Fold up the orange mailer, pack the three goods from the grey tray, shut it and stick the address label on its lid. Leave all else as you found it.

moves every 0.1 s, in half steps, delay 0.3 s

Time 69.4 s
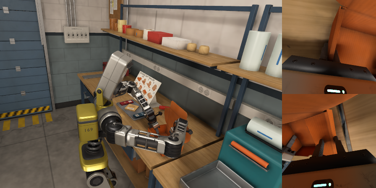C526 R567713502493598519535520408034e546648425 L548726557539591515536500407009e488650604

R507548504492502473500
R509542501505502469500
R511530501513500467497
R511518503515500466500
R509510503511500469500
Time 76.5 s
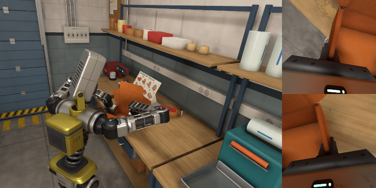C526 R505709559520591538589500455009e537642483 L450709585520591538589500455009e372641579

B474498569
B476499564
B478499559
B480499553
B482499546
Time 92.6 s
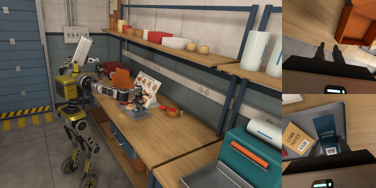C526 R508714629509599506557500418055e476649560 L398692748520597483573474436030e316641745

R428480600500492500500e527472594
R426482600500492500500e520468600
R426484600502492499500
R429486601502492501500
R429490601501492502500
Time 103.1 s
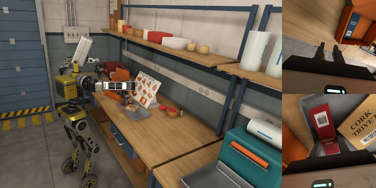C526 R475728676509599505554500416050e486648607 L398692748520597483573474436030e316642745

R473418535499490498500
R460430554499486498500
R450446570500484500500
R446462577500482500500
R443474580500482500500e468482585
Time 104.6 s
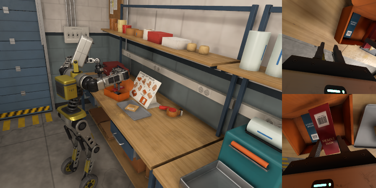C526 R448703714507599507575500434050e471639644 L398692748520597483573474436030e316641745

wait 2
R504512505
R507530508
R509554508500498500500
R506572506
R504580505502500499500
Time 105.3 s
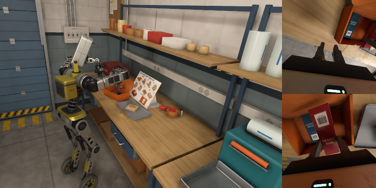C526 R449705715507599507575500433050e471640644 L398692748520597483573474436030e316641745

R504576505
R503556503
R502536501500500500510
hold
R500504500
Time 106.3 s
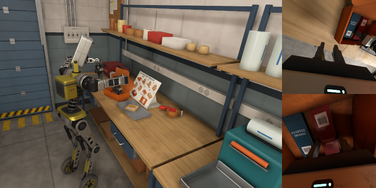C526 R451728716507599508575500434060e470652647 L398692748520597483573474436030e316641745

R493404485
R513420460500498500500
R534440433500496500500e538460432
R549462414498492501500e544474413
R555478406498486501540e543488403
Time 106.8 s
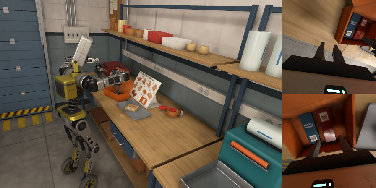C526 R450704711507599508575500434060e474639640 L398692748520597483573474436030e316641745

R556490403498484501540e539496394
R555496401498486501530
R555500401498486501500
R555504401500486500500
R555508401500486500500
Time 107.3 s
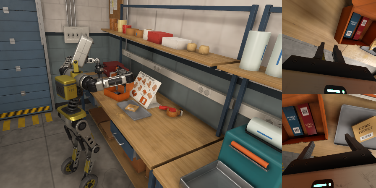C526 R464698686506599509582500443110e484636613 L398692748520597483573474436030e316641745

R555512401498484501500
R554516404498484499500
R553522406498486499500
R548536416498490501500
R540544431500492500500
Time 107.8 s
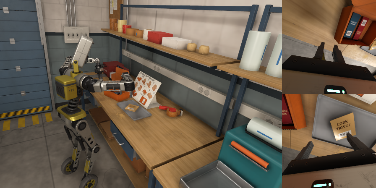C526 R477699661505599510589500454110e485640588 L398692748520597483573474436030e316641745

R523534458500494500500
R511516480
hold
hold
R500500500
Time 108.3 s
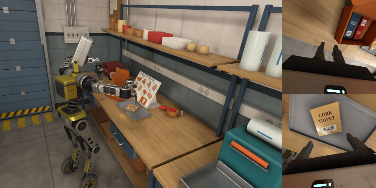C526 R487708643504599510593500462110e479647566 L398692748520597483573474436030e316641745

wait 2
R504510526499500496500e513490528
R507520550498500494500e523484560
R508530554496500493500e524490564
R508536546498500492500
R506546534498500492500
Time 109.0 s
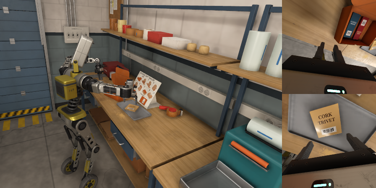C526 R488710649506599509593498462110e482646572 L398692748520597483573474436030e316641745

R504554520498500492500
R501548510
R503534503
R510518497
R517506493
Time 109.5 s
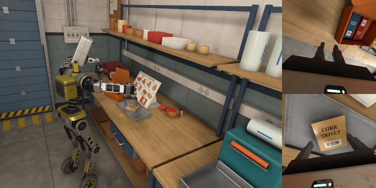C526 R490723657512599506592491462110e485648584 L398692748520597483573474436030e316641745

R517502493
R511500495501500502500
R508504498502500506500
R504506499505500509500
R502512499505500509500
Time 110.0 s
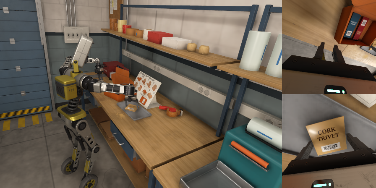C526 R493725655512599507592492462110e485649583 L398692748520597483573474436030e316641745

R499518498503500510500
R499522498
R500512500
hold
R500504500
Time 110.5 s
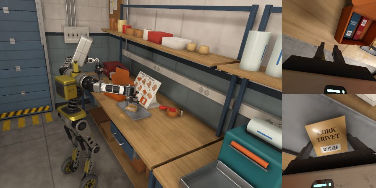C526 R493728655504599510593500462110e485650582 L398692748520597483573474436030e316641745

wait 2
R500498500500500500494
R500490500
R501470502
R497446505
R482426524500502500500
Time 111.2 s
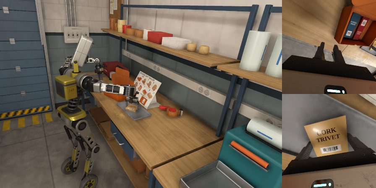C526 R493728655504599510593500462109e485650582 L398692748520597483573474436030e316641745

R466418546500504500500e506466532
R450428568500508500500
R439446581498512501500
R434464591498516501500
R433472594500516500500
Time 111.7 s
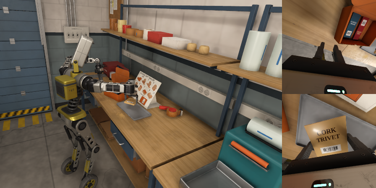C526 R487709664505599510591500459109e486643588 L398692748520597483573474436030e316641745

R431478595502514499500e487478607
R431484595502514499500e478482607
R431488596502514499500e470490607
R431494595501514502500e461494606
R431496595501514502500e452494603
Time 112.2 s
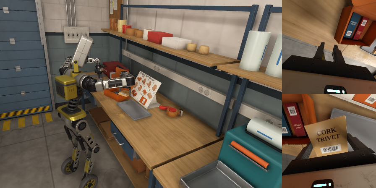C526 R468702690506599508584499446109e484638616 L398692748519597483573474436030e316641745

R431500595502514499500
R435508589502512499500
R445514580502508499500
R464512553502504499500
R484506524502502499500
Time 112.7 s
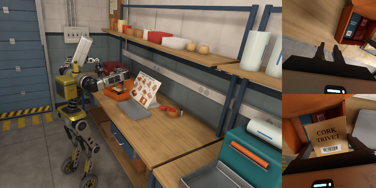C526 R451701714507599507577499436109e474637640 L398692748519597483573474436030e316641745

R498502507
hold
hold
hold
hold
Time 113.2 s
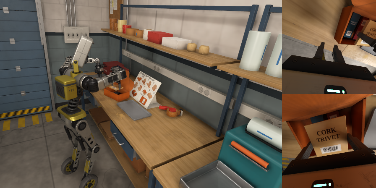C526 R445704723507599508575500434109e464640651 L398692748520597483573474436030e316641745

hold
R509514508
R515530516
R513546515
R507554508
R504560505
R504558505
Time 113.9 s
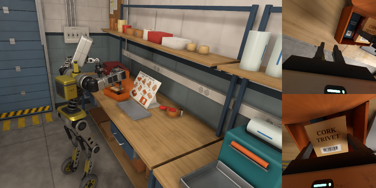C526 R447708725507599508575500434109e464642653 L398692748520597483573474436030e316641745

R503548503
R501532502500500500510
R500516500
R501506502502500499500
R507500508505500496500
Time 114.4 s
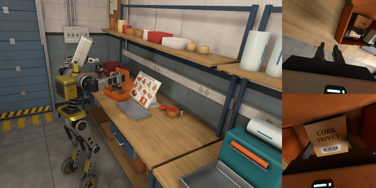C526 R448723727507599508575500434109e462650655 L398692748520597483573474436030e316641745

R513498515510500493500
R519492521517500486500
R522488523519500481500
R520482523521500481500
R517472520522500483500 L502496499498494501515
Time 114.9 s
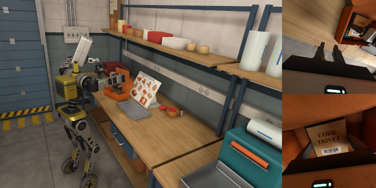C526 R450723730513598515575500434110e462650654 L398692748520597483573474436030e316641745

R496432495514500490500 L520480498488466502500
R480394469504504499490 L539462498476434505500
R498400453503528516490 L544452501472420504500e530478501
R525430446504556532460 L544452505472418504500e523476499
R542444445504568541460 L542452514470418505500e518482499
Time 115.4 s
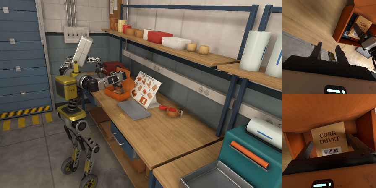C526 R451708730524593528574501433109e466640650 L402688748522595479587471460045e319640745

R544446445504570541474 L536452522470418505500e516482497
R544444447504570541500 L531454532472418504500e511480496
R545444450504570541500 L525458540472416504500
R549446454506568540500 L524466549470416505500
R552446457506568540500e524490434 L521478556470418503500
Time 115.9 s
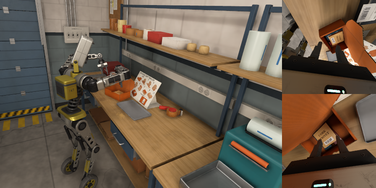C526 R460693717509597524527521406045e475635637 L412676751534591476591474532045e324635745

R555446460504568541500 L526492557472418504500
R558448465504568541500 L529502552474424504500
R565452472506568540500 L520504531484452503500
R570458483505568538500
R569474506505566536500 L501500502500498500500
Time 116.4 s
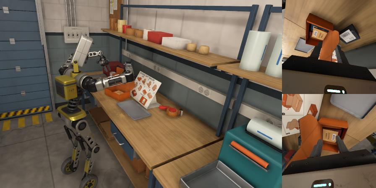C526 R475676704487594531449521417045e483633615 L420670767547587485535498594045e329632745

R562492525504558534500
R541502523503538522500
R520500511501518510500
R505498503501506502500
R501500502
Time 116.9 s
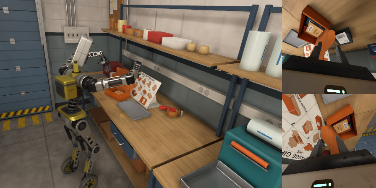C526 R492670705479587545410501457045e484635612 L421670768548587486528500596045e330632745

hold
hold
hold
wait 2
R497524518500496500500 L515524502500502500500
R494546535500494500500 L530546501500506500500
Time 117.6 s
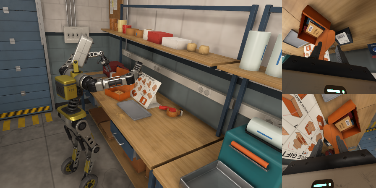C526 R493670706480587546409500460045e484635612 L421670768548587486528500596045e330632745

R495556544500494500500 L537558503500506500500
R493550538500494500470 L532552503500504500470e532518501
R488530516500500500500 L515530493500500500500e510504499
R485510498502506499475 L498508486500494500460
R483500486 L490498480502494499483
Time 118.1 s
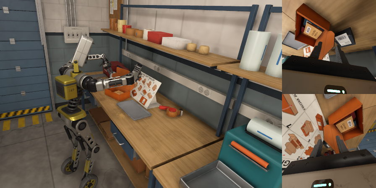C526 R491681714478587544411500455025e483640620 L428681769547587484531500595045e337636745

R485502486500506500500e504490474 L488500483502494499500
R481502487499524498500 L492500480502476499500
R474502489501546498500 L494500473502454499500
R468502491501562498500 L496500468500438500500
R465502496500568500500 L500500466499430498500
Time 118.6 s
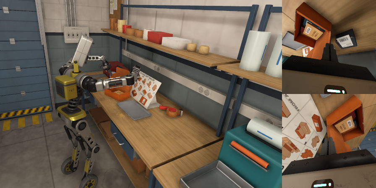C526 R487682712480586547408500461002e484640617 L426682764549587487526499597002e333635745

R465502500501570502500 L506500465499430498500
R465502502500570500500 L508500466499430498500
R466504504504568499500 L512502465499430496500
R464506505506566498500 L513504467502432493500e556456479
R466510504510562497500 L509508468505440488500e556466479
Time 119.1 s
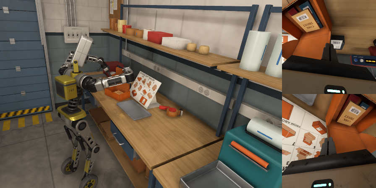C526 R478682711516585550404502527002e483629613 L426682755547585523460498592002e329623742

R467514502515552495500 L505512469506448486500e551478482
R472522492520532490500 L495518470511466482500
R478526482521514485500 L485524473517486480500
R482530476517500486500 L480528477516502485500
R487530477511492488500 L480528483514510490500
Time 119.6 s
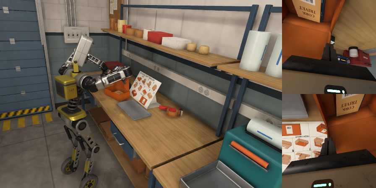C526 R469685711545576547429499570002e478624624 L428685746539576551420500560002e342615737

R489534478507488488500e508514491 L481532485513512494500
R491536478506488486500e506516494 L481534487513512496500e489542520
R492534481505490488500e508522498 L484532488511510496500
R493532485503492491500e505520503 L489528491510508497500
R497524490500494494500 L492522494506504498500
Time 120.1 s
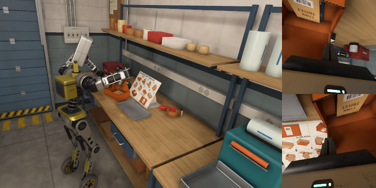C526 R465691705552560560424500565002e480628623 L423691742552561560425499566002e340622740

R499518496498498499500 L497514497502502501500
hold
L500508500
hold
hold
